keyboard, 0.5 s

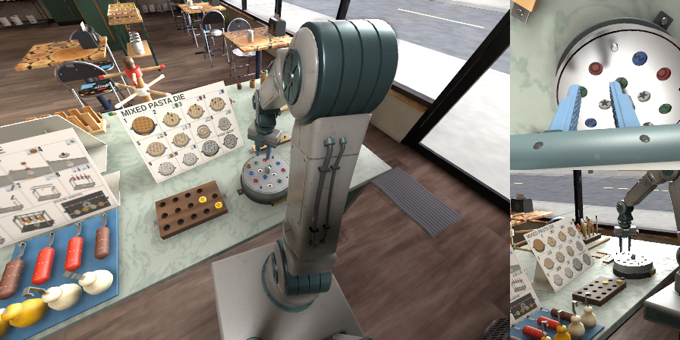R 32 514 502, -1 100 0, 88 1 -47, 32. Camera 627, 0 77 63, 100 0 0

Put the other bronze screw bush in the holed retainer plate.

> d103 f1 w43 q13
